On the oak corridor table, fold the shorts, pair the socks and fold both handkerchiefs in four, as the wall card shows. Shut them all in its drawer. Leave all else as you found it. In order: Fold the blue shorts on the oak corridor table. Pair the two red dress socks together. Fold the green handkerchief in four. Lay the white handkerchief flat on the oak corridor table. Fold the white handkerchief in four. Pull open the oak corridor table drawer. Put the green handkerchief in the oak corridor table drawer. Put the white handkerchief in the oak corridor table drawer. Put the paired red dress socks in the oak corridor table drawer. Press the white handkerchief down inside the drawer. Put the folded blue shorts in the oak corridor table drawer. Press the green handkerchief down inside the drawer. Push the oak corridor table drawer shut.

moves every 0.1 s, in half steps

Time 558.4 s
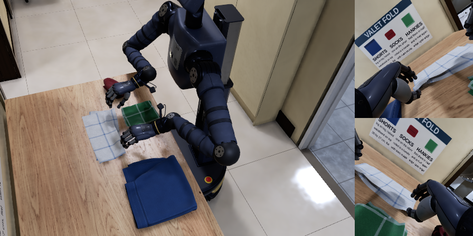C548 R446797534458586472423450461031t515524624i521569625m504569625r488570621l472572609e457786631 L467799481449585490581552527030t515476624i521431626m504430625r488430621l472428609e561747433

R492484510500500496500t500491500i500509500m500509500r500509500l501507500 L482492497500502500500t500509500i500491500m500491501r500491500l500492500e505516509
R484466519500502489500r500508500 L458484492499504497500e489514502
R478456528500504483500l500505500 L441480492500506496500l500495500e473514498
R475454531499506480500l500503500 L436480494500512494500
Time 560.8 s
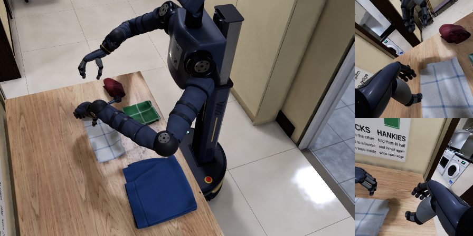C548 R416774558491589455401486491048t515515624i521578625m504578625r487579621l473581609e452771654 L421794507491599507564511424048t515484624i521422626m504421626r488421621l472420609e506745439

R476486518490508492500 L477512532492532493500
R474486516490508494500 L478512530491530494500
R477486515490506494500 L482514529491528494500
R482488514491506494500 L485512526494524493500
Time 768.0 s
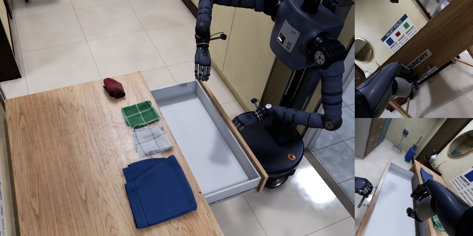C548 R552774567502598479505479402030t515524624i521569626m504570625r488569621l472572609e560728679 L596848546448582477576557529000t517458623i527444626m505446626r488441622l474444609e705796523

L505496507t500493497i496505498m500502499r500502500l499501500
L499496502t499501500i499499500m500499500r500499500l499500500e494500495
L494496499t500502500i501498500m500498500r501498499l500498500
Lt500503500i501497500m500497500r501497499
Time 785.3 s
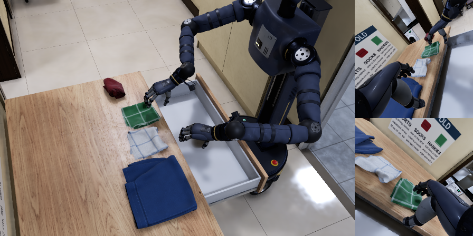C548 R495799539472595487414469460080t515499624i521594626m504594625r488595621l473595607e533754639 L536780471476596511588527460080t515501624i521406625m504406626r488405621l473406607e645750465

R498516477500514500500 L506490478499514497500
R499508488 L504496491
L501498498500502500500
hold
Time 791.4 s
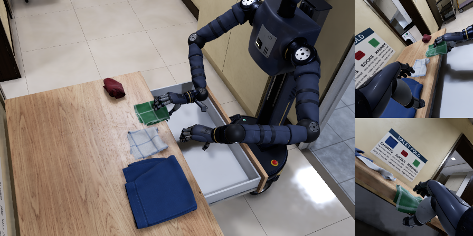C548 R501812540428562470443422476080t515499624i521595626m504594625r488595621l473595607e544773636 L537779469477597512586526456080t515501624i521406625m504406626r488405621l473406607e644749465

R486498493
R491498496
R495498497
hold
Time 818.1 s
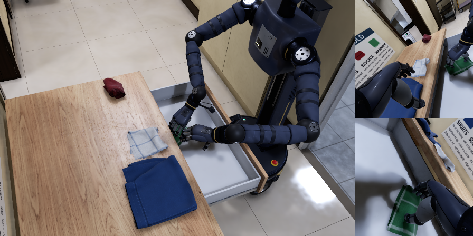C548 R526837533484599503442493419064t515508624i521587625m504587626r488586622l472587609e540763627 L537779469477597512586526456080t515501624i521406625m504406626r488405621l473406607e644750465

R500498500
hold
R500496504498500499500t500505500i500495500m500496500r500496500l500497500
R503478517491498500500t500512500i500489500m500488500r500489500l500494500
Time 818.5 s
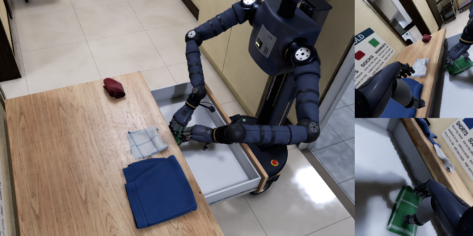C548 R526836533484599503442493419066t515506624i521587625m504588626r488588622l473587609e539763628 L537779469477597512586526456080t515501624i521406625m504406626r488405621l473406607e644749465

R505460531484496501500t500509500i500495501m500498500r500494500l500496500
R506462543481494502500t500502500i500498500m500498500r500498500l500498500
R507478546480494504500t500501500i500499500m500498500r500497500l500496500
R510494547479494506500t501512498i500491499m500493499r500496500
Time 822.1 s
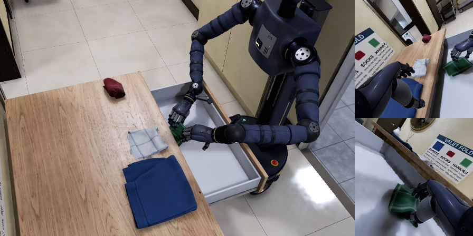C548 R524841543474588459453452426044t515517625i521576625m504576625r488577622l473579609e550780656 L537779469477597512586526456080t515501624i521406625m504406626r488405621l473406607e644750465

hold
hold
hold
Rt500506500i500496500m500495500r500495500l500495500
R499498502497500501500
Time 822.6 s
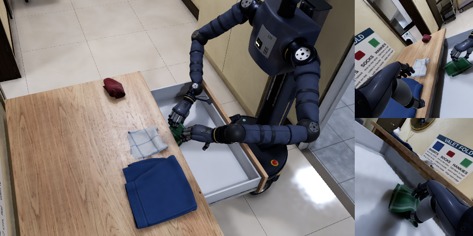C548 R524841543474587459453451426039t515520625i521574625m504574626r488574622l473577609e550780655 L537779469477597512586526456080t515501624i521406625m504406626r488405621l473406607e644750465

R501498503496500503500i500496501m500495500r500495500l500495500
Rt500505500i500496501m500495500r500494500l500495500
R502500501497500501500t500505500i500495500m500495500r500494500l500495500
R501498503497500501500t500505500i500493500m500495500r500494500l500495500
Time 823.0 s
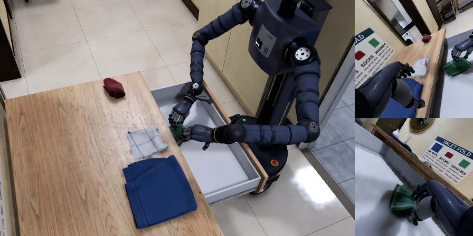C548 R524841543473586457454449427027t515526625i521568626m504567625r488567622l472570609e552781656 L537779469477597512586526456080t515501624i521406625m504406626r488405621l473406607e644750465

R501500503t500505500i500493500m500495500r500494500l500495500
R501500503499500502500t500505500i500494500m500495500r500494500l500495500
R501500503497500501500t500505500i500493500m500494500r500494500l500495500
R501500503497500501500t500505500i500493500m500494500r500494500l500495500
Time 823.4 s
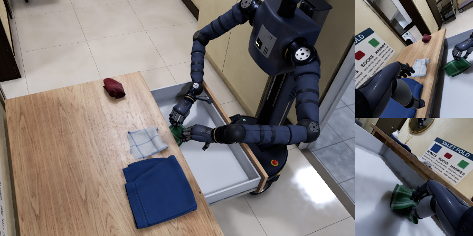C548 R524841544472585456454448428014t515532625i521560626m504561626r488560622l472564609e553782657 L537779469477597512586526456080t515501624i521406625m504406626r488405621l473406607e644750465

R503500504t500506500i500493500m500494500r500494500l500495500
R503502504t500506500i500493500m500494500r500494500l500495500
R503502504t500506499i500493499m500494499r500494500l500495500
R503502504499500502500t500506499i500492498m500494499r500494499l500495500
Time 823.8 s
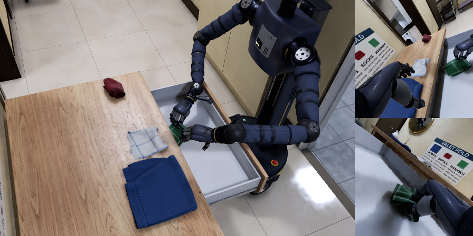C548 R525841544472585456455447428002t515537625i521553626m504554626r488552622l472558609e553783658 L537779469477597512586526456080t515501624i521406625m504406626r488405621l473406607e644750465

R503500504t500506500m500494500r500494499l500495500
R503500504t500502499i500494498l500495500
R501500503t500505499i500496499m500498499l501494500
Rt501518494i499490496m501495497
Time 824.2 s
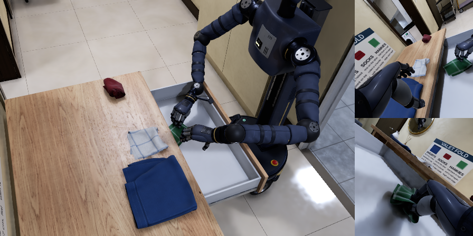C548 R525841545471585455455447428001t515536626i521552626m504551626r488547621l472551609e554783659 L537779469477597512586526456080t515501624i521406625m504406626r488405621l473406607e644750465

Rt503530488i498484493m501492495
Rt504537482i498479490m501489494
hold
hold
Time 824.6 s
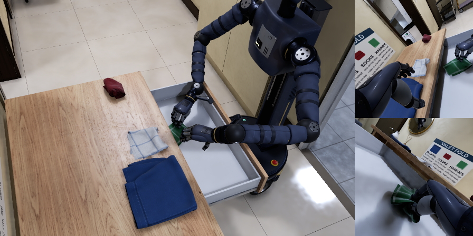C548 R525841545471585455455447428000t514538625i520552626m503552626r488547621l473549609e554783659 L537779469477597512586526456080t515501624i521406625m504406626r488405621l473406607e644750465

hold
hold
R499494497504500497500
R496486494507500495500
R494478490510500494500
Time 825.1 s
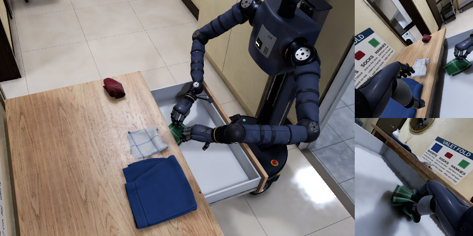C548 R524839544474587458454450427000t514538625i520552626m503552626r488547621l473549609e551781658 L537779469477597512586526456080t515501624i521406625m504406626r488405621l473406607e644750465

R494474490512500493500
R494470490513500491500
R495472491516500490500
R495472491516500490500
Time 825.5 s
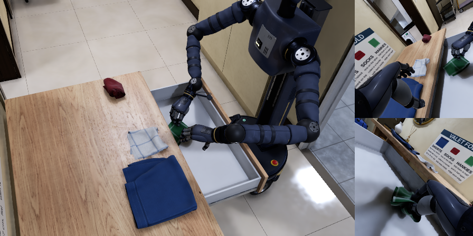C548 R523834542479592467451461422000t514538625i520552626m503552626r488547621l473549609e543772654 L537779469477597512586526456080t515501624i521406625m504406626r488405621l473406607e644750465

R495472493515500492500e462444473
R495474493513500491500
R496476494512500493500
R497482496510500494500
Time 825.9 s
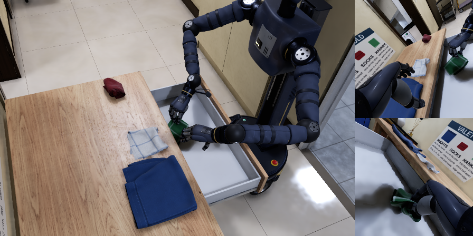C548 R523829541485596476449472419000t514538625i520552626m503552626r488547621l473549609e536761649 L537779469477597512586526456080t515501624i521406625m504406626r488405621l473406607e644749465

R498488499506500496500
R498494499
R500498500
hold
hold
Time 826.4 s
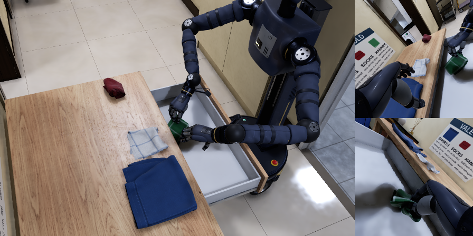C548 R523828541486596478448474419000t514538625i520552626m503552626r488547621l473549609e535759647 L537779469477597512586526456080t515501624i521406625m504406626r488405621l473406607e644749465

R496490498504502497500
R495480497507504495500
R493468496510508494500
R491464496511508492500
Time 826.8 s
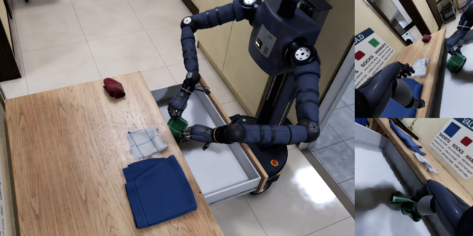C548 R521823541489598484444480420000t514538625i520552626m503552626r488547621l473549609e533754645 L537779469477597512586526456080t515501624i521406625m504406626r488405621l473406607e644749465

R491462496513508491500
R490464497513510491500e487456476
R491464500511516492500e490462480
R491464505508520493500
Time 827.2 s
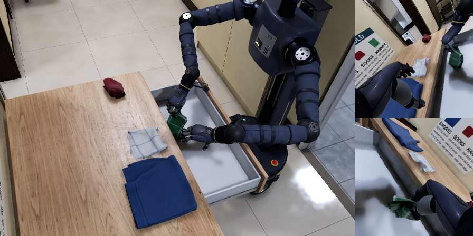C548 R519815541494600492436490424000t514538625i520552626m503552626r488547621l473549609e530746641 L537779469477597512586526456080t515501624i521406625m504406626r488405621l473406607e644749465

R492464507508522493500
R488464510508522493500
R488468510507520495500
R490472511505518494500
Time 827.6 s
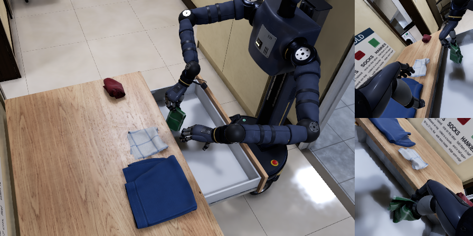C548 R517808543498600498424497435000t514538625i520552626m503552626r488547621l473549609e529742639 L537779469477597512586526456080t515501624i521406625m504406626r488405621l473406607e644749465

R493478510504514495500
R494486508504508497500
R498494504503504499500
hold
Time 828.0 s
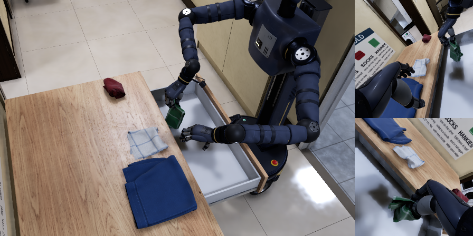C548 R517806545500600500421500439000t514538625i520552626m503552626r488547621l473549609e529740639 L537779469477597512586526456080t515501624i521406625m504406626r488405621l473406607e644749465

hold
hold
hold
hold
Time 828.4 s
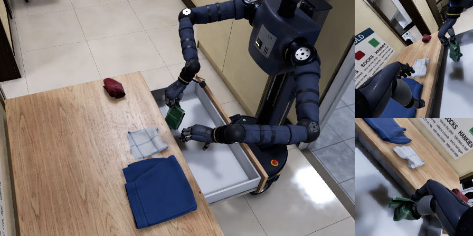C548 R517806545500600500421500439000t514538625i520552626m503552626r488547621l473549609e529740639 L537779469477597512586526456080t515501624i521406625m504406626r488405621l473406607e644749465

R506498510500502500500
R513496520501504498500
R518496527502508496500e497494514
R523496531502510496500e498494519
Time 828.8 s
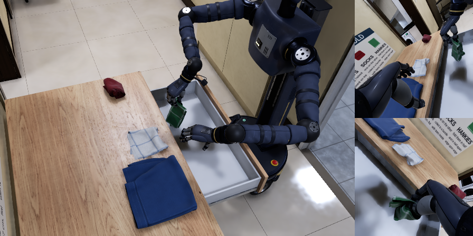C548 R520805549501600501418502442000t514538625i520552626m503552626r488547621l473549609e529739641 L537779469477597512586526456080t515501624i521406625m504406626r488405621l473406607e644749465

R524498532502508496500e498496517
R524498532502508496500
R524498532504510497500
R525498530504510497500
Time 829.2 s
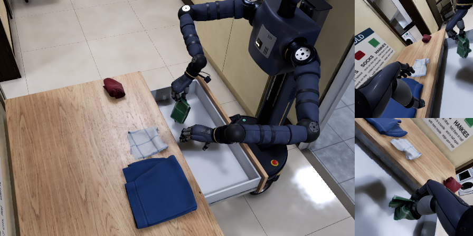C548 R525805556503600502415504448000t514538625i520552626m503552626r488547621l473549609e529739645 L537779469477597512586526456080t515501624i521406625m504406626r488405621l473406607e644750465

R526500528502508496500
R527500527502508496500
R527500527503510495500
R529502527504510493500
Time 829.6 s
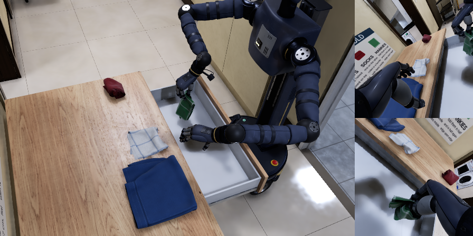C548 R531805561507600503411507454000t514538625i520552626m503552626r488547621l473549609e529740649 L537779469477597512586526456080t515501624i521406625m504406626r488405621l473406607e644749465

R533508527504508493500
R535512528506506492500e500502509
R532516527506508492500e500502504
R526518519504508491500
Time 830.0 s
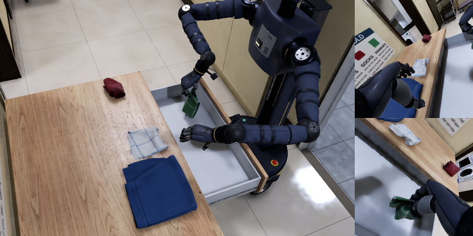C548 R538808567513599506410514460000t514538625i520552626m503552626r488547621l473549609e529741650 L537779469477597512586526456080t515501624i521406625m504406626r488405621l473406607e644750465

R516522512504506491500
R505524504505504489500
R493530496505502489500
R484536492505502489500
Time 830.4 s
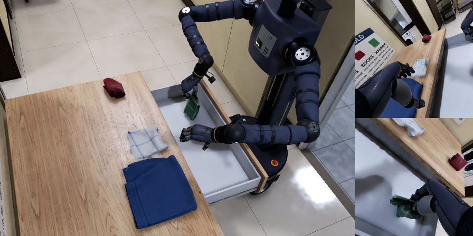C548 R539813568520598509410522463000t514538625i520552626m503552626r488547621l473549609e530744650 L537779469477597512586526456080t515501624i521406625m504406626r488405621l473406607e644750465

R478536491505500489500
R478534491503500490500
R478534491501500494500
R476532490502500496500
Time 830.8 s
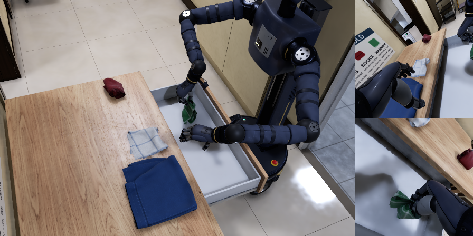C548 R534821566526596511412529463000t514538625i520552626m503552626r488547621l473549609e531747648 L537779469477597512586526456080t515501624i521406625m504406626r488405621l473406607e644750465

R474530490501500498500
R474528490501500498500e503506486
R474528490501500498500e502504487
R474528490
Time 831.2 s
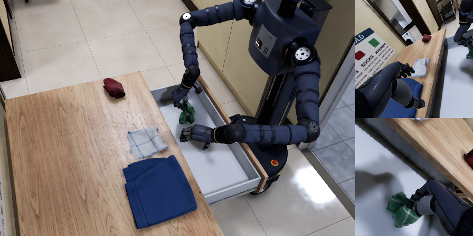C548 R528827564528595512412531463000t514538625i520552626m503552626r488547621l473549609e531749645 L537779469477597512586526456080t515501624i521406625m504406626r488405621l473406607e644749465

R476530490
R476528490
R476528490
R474528490499500502500
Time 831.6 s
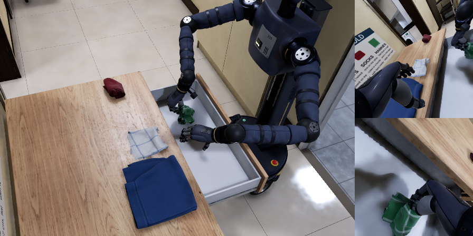C548 R523833561528595512412531463000t514538625i520552626m503552626r488547621l473549609e532752642 L537779469477597512586526456080t515501624i521406625m504406626r488405621l473406607e644750465

R475528488498500504500
R477528489497500505500
R479526492
R481522493498500504500
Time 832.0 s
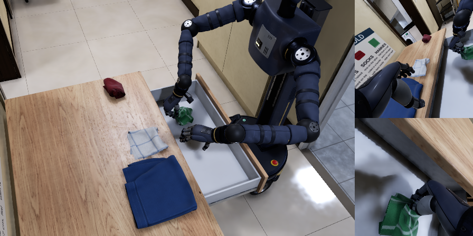C548 R518839559526596511412528463000t514538625i520552626m503552626r488547621l473549609e534755639 L537779469477597512586526456080t515501624i521406625m504406626r488405621l473406607e644750465

R485516495498502504500
R489510495498500504500
R495504497
hold
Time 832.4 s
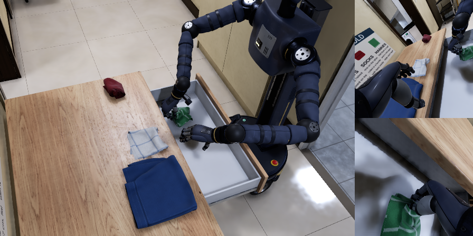C548 R516841558524597510411526463000t514538625i520552626m503552626r488547621l473549609e535757637 L537779469477597512586526456080t515501624i521406625m504406626r488405621l473406607e644750465

hold
R505492503501500498500
R511480505504500493500e493484501
R514470507503502488500e491478505
R519466507504500487500
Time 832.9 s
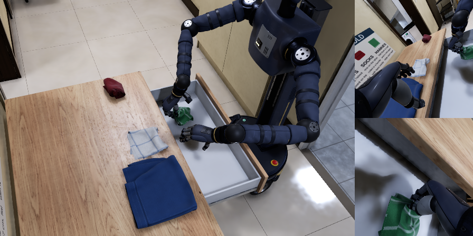C548 R518838559528595512412531463000t514538625i520552626m503552626r488547621l473549609e533754638 L537779469477597512586526456080t515501624i521406625m504406626r488405621l473406607e644749465

R519464507506500487500
R518462509507500486500
R520462510507500486500
R522464511506500487500
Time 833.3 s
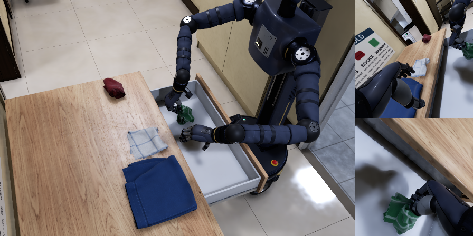C548 R523830561538591516416541465000t514538625i520552626m503552626r488547621l473549609e532750640 L537779469477597512586526456080t515501624i521406625m504406626r488405621l473406607e644749465

R522464509503500488500
R521464508503500488500
R522464511506500487500
R522464509506500487500
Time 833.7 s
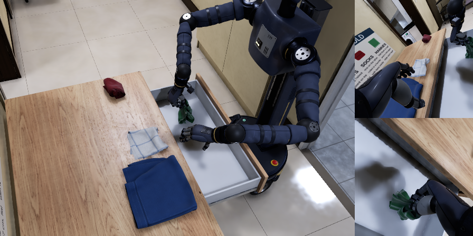C548 R528822563545587519419549467000t514538625i520552626m503552626r488547621l473549609e531747642 L537779469477597512586526456080t515501624i521406625m504406626r488405621l473406607e644749465

R521464508506500487500e494480504
R518464509506500487500e494480499
R516462508506500487500e496484500
R514460507503500488500e496482505
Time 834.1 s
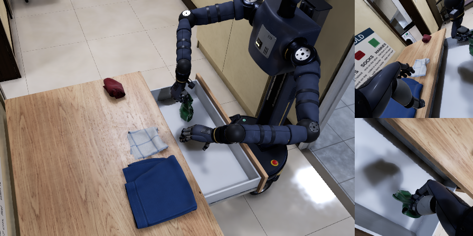C548 R532814565553582522424557469000t514538625i520552626m503552626r488547621l473549609e530744642 L537779469477597512586526456080t515501624i521406625m504406626r488405621l473406607e644750465

R513464506503500488500
R511470505505500489500
R508476502504500493500
R506482501503500495500
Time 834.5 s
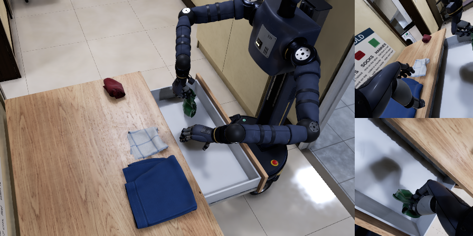C548 R535807566558578524428563470000t514538625i520552626m503552626r488547621l473549609e529741642 L537779469477597512586526456080t515501624i521406625m504406626r488405621l473406607e644749465

hold
hold
hold
R500500500
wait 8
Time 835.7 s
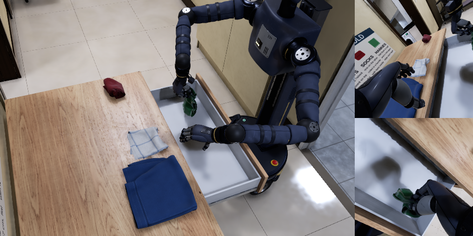C548 R535806566559577524429564471000t514538625i520552626m503552626r488547621l473549609e529740642 L537779469477597512586526456080t515501624i521406625m504406626r488405621l473406607e644749465

R503476504
R506450505
R514430509
R524424514
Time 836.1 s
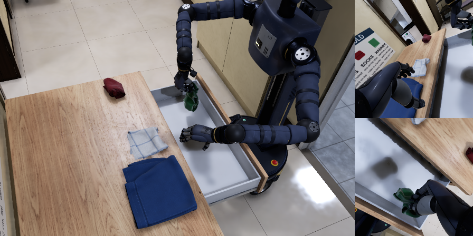C548 R537795568559577524429564471000t514538625i520552626m503552626r488547621l473549609e528737644 L537779469477597512586526456080t515501624i521406625m504406626r488405621l473406607e644749465

R532428520
R540438524e497470521
R554448531e498470523
R567458537
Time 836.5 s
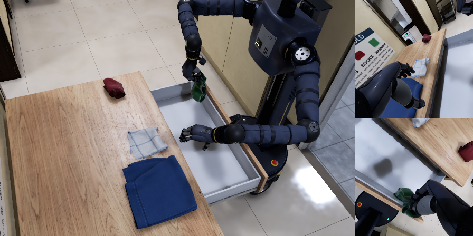C548 R547782573559577524429564471000t514538625i520552626m503552626r488547621l473549609e527730649 L537779469477597512586526456080t515501624i521406625m504406626r488405621l473406607e644749465

R575474539
R577486538
R581498539
R581504539
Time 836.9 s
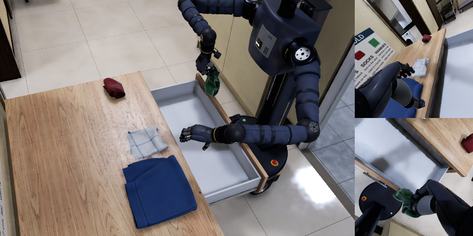C548 R564780582559577524429564471000t514538625i520552626m503552626r488547621l473549609e528729654 L537779469477597512586526456080t515501624i521406625m504406626r488405621l473406607e643750465

R571512532
R557522525
R540542517e502522501
R528556511e503524499
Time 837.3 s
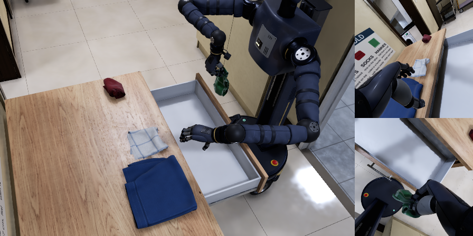C548 R575787586559577524429564471000t514538625i520552626m503552626r488547621l473549609e528732655 L537779469477597512586526456080t515501624i521406625m504406626r488405621l473406607e644749465

R516554508e504530500
R509540504e504524502
R504522502
hold
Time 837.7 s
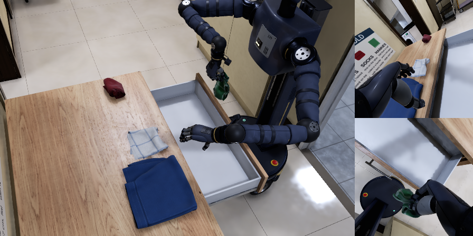C548 R577794587559577524429564471000t514538625i520552626m503552626r488547621l473549609e529737655 L537779469477597512586526456080t515501624i521406625m504406626r488405621l473406607e644749465

hold
R500500500
hold
hold
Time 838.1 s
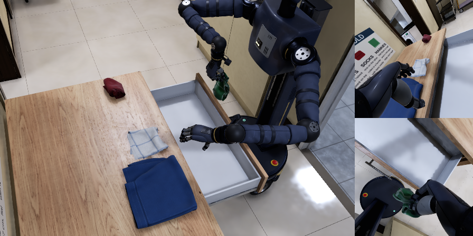C548 R577794587559577524429564471000t514538625i520552626m503552626r488547621l473549609e529737655 L537779469477597512586526456080t515501624i521406625m504406626r488405621l473406607e644749465

hold
hold
hold
hold
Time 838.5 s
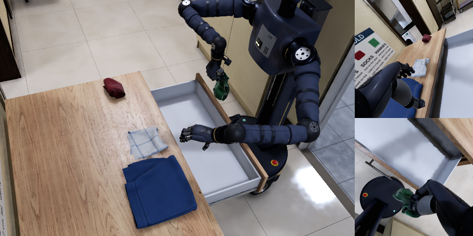C548 R577794587559577524429564471000t514538625i520552626m503552626r488547621l473549609e529737655 L537779469477597512586526456080t515501624i521406625m504406626r488405621l473406607e644749465

hold
hold
hold
hold
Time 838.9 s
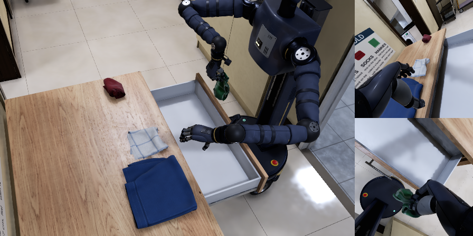C548 R577794587559577524429564471000t514538625i520552626m503552626r488547621l473549609e529737655 L537779469477597512586526456080t515501624i521406625m504406626r488405621l473406607e644749465

hold
hold
hold
R479512492
R460526483
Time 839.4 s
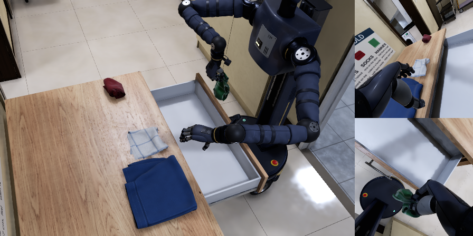C548 R575795586559577524429564471000t514538625i520552626m503552626r488547621l473549609e529737655 L537779469477597512586526456080t515501624i521406625m504406626r488405621l473406607e644749465

R441542476
R430552470
R426556469
R430560470
